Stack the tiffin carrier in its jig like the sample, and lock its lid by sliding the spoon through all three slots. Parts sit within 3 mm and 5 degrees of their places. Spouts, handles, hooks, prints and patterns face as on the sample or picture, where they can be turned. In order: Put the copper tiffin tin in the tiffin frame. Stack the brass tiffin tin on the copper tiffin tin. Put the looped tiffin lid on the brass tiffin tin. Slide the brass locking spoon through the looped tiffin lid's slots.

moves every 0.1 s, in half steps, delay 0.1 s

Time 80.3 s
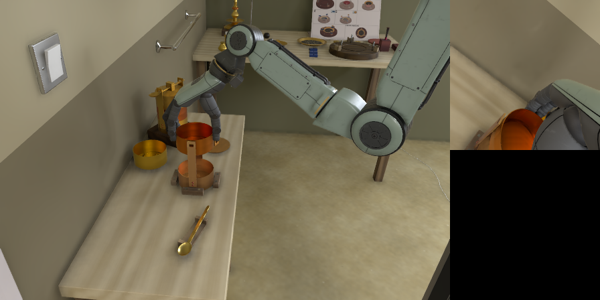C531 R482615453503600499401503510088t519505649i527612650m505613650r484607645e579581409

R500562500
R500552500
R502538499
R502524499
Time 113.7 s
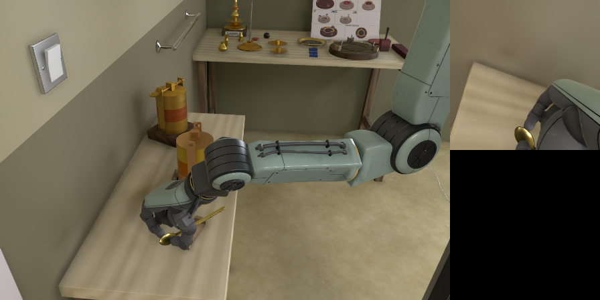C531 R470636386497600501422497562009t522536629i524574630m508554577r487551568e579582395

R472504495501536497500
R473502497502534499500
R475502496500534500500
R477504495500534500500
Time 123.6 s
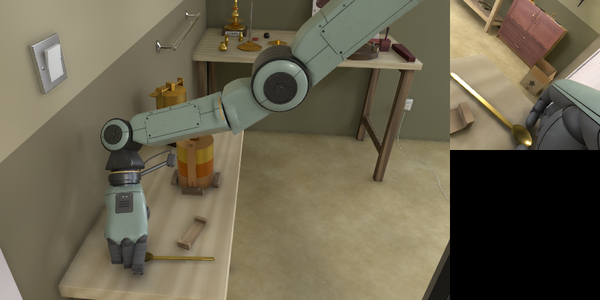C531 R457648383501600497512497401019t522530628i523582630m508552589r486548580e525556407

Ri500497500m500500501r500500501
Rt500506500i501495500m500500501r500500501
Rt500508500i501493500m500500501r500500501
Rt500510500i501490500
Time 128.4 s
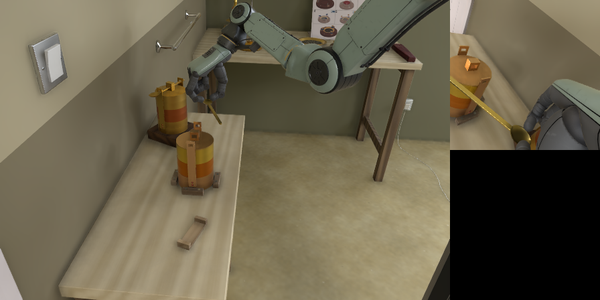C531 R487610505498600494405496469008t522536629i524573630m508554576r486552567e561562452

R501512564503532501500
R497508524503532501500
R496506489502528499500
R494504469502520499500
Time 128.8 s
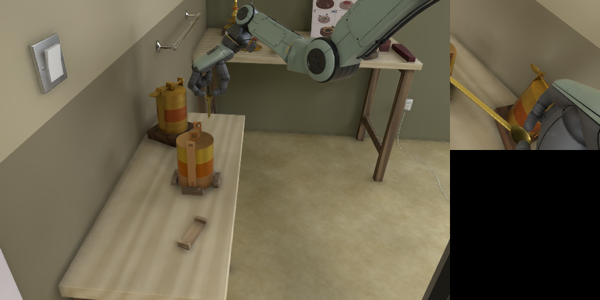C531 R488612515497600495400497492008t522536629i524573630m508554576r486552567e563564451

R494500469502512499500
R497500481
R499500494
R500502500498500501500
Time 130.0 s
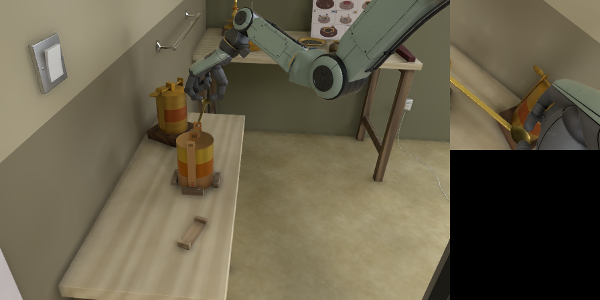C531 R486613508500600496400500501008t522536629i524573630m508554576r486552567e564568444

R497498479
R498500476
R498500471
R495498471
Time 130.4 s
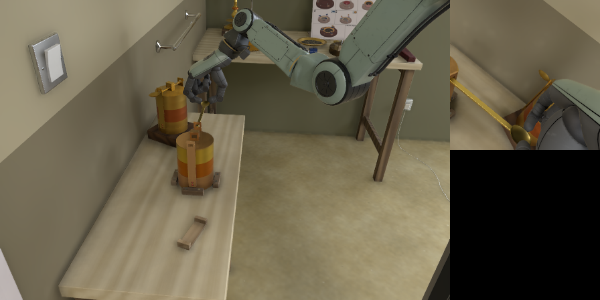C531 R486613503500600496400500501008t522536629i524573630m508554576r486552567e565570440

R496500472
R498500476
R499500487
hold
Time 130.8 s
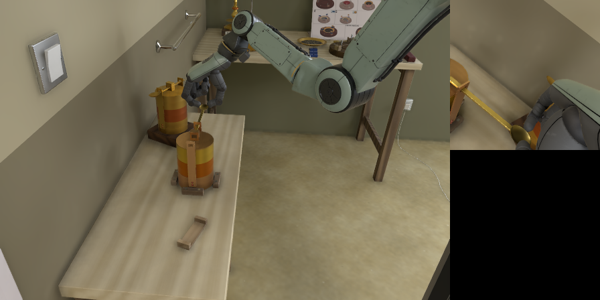C531 R485613497500600496400500501008t522536629i524573630m508554576r486552567e566572436

hold
R499498489
R495498475
R495500466500498500500
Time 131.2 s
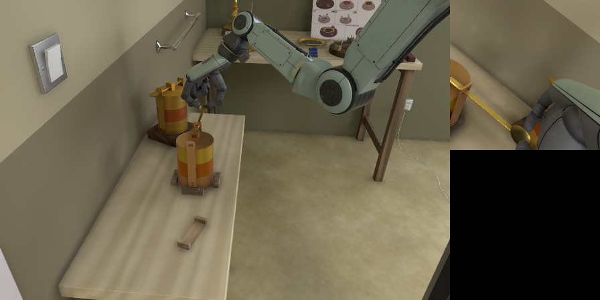C531 R485613495500600496400500501008t522536629i524573630m508554576r486552567e567573434

R497500461
R498500460
R497498461
R497500465
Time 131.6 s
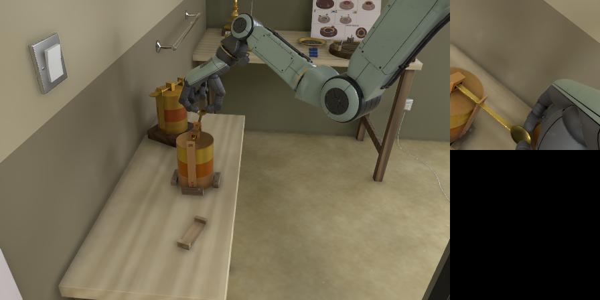C531 R484613487500600496400500500008t522536629i524573630m508554576r486552567e569575429

R497500474
R498500485
hold
hold
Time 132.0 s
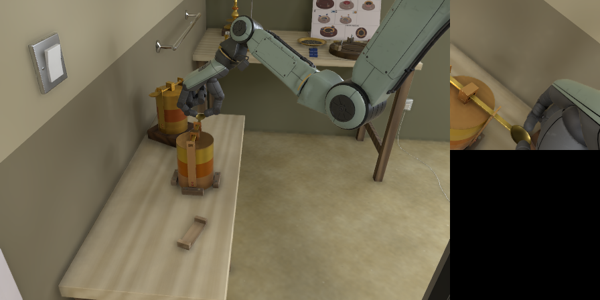C531 R484613482500600496400500500008t522536629i524573630m508554576r486552567e569576427

hold
R498498492
R498498483500502500500
R499498478
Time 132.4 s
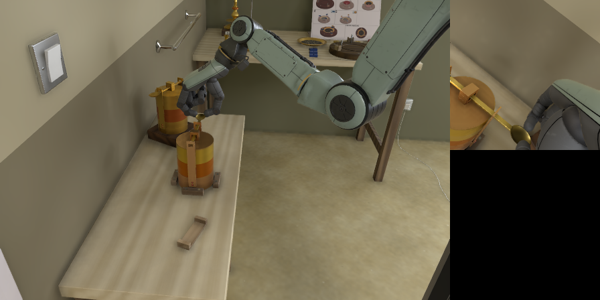C531 R483613481500600496400500500008t522536629i524573630m508554576r486552567e570577425

R500500475
R499504478
R498502483
hold
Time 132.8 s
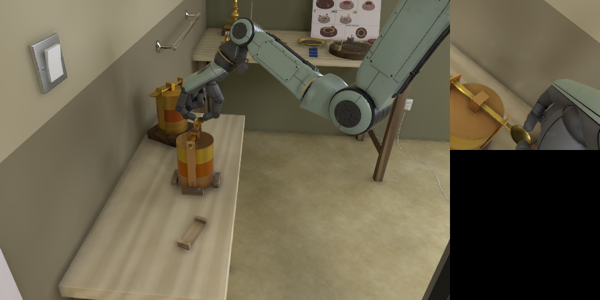C531 R483613476500600496400500501008t522536629i524573630m508554576r486552567e571578422

hold
R500500500
hold
R500500500t501504498i501496498
Rt500501499i500499499
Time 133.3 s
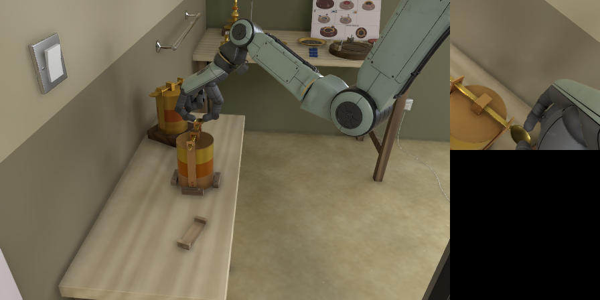C531 R483613475500600496400500501008t522536629i524573630m508554576r486552567e571578422

R500500500t500499500i500501500
hold
Rt500498500i500501500
Rt500498500i500503500m500499502r500499502
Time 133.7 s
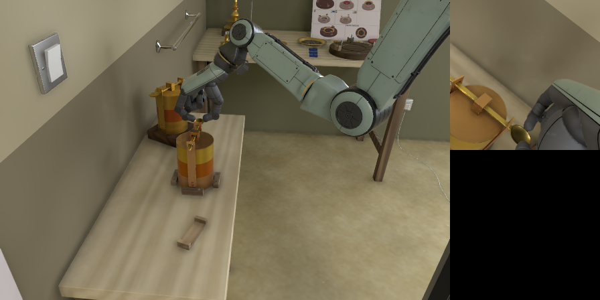C531 R483613475500600496400500501010t522535629i524574630m508554576r486552567e571578422

Rt500495500i499507500m500499506r500498506
Rt500492501i499510500m500498509r500497508
Rt500494500m500499509r500498508
Rt500498500m500500506r500499506
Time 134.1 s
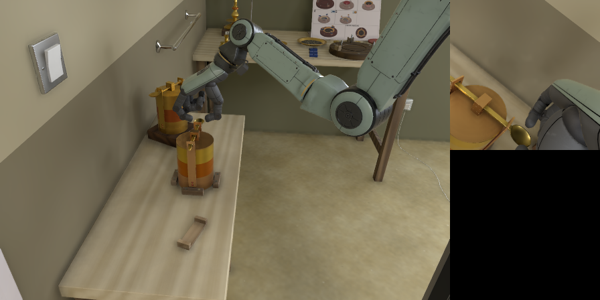C531 R483613475500600496400500501021t522527629i523583630m508552585r486548576e571578422

Rm500501504
Rr500500502
hold
hold
R500484500t500497500i499503500
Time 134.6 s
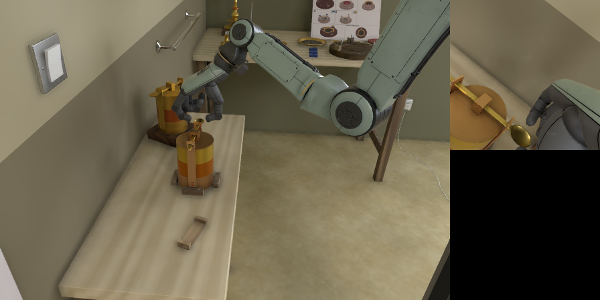C531 R483613475500600496400500501022t522528629i523584630m508553589r486548580e571578422

R500466504t499494501i499506501
R504456528
R505454554
R506466572500500500500
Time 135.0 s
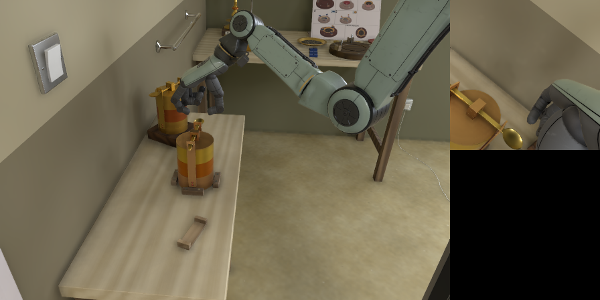C531 R483605479499600496400499501030t522522630i522590631m508553589r486548580e568575428

R508478576
R506486561
R505490538
R502496517
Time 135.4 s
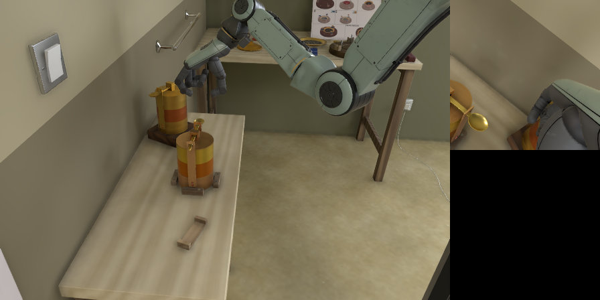C531 R485601494499600496400499501030t521522630i522590631m508553589r486548580e565571437

hold
hold
hold
hold
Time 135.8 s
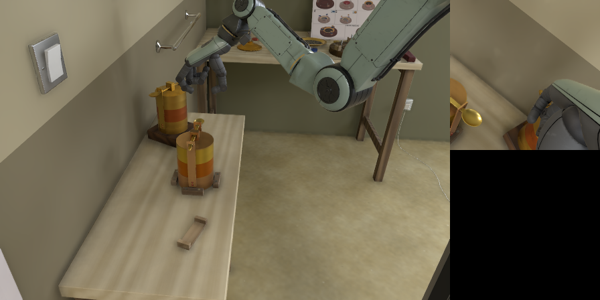C531 R485601495499600496400499501030t521522630i522590631m508553589r486548580e565571437

hold
hold
hold
hold
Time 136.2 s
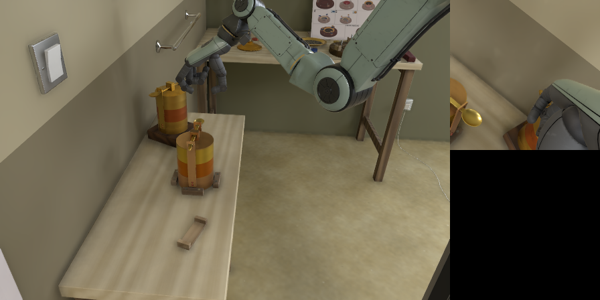C531 R485601495499600496400499501030t521522630i522590631m508553589r486548580e565571437

hold
hold
hold
hold
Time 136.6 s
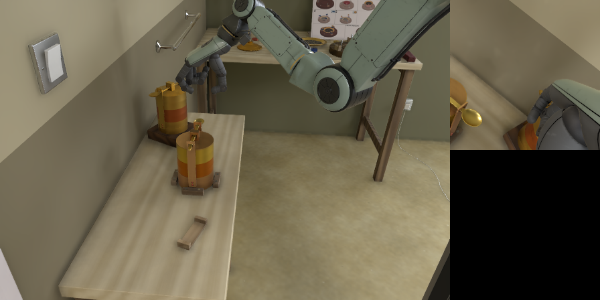C531 R485601495499600496400499501030t521522630i522590631m508553589r486548580e565571437

done
